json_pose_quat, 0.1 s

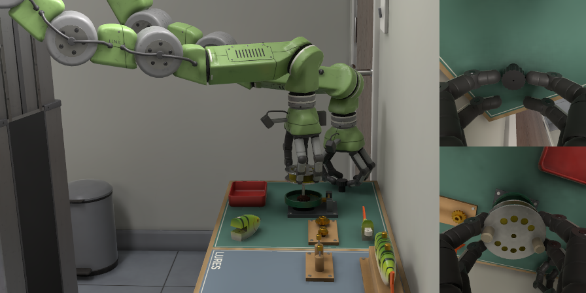R 567 143 871, 1 0 -100, -57 82 0, 58, tips 19 -36 146, 18 38 147, -18 39 147, -18 -37 146. L 619 314 794, 1 7 -100, -98 17 0, 28, tips 18 22 131, 18 -22 130, -18 -21 130, -18 22 130. Base. Camera 1023 -1315 1359, -40 88 -27, 92 40 -4
{"right": {"position": [0.567, 0.143, 0.871], "rotation": [0.003, -0.296, 0.955, 0.000], "gripper": 0.058, "thumb": [0.019, -0.036, 0.146], "index": [0.018, 0.038, 0.147], "middle": [-0.018, 0.039, 0.147], "ring": [-0.018, -0.037, 0.146]}, "left": {"position": [0.619, 0.314, 0.794], "rotation": [0.026, -0.643, 0.765, 0.023], "gripper": 0.028, "thumb": [0.018, 0.022, 0.131], "index": [0.018, -0.022, 0.130], "middle": [-0.018, -0.021, 0.130], "ring": [-0.018, 0.022, 0.130]}, "base": [0.000, 0.000, 0.000]}

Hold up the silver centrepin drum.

{"right": {"position": [0.565, 0.116, 0.894], "rotation": [0.001, -0.296, 0.955, -0.001], "gripper": 0.043, "thumb": [0.019, -0.025, 0.144], "index": [0.018, 0.020, 0.143], "middle": [-0.018, 0.019, 0.143], "ring": [-0.018, -0.019, 0.143]}, "left": {"position": [0.619, 0.314, 0.796], "thumb": [0.018, 0.023, 0.131], "middle": [-0.018, -0.022, 0.130]}}
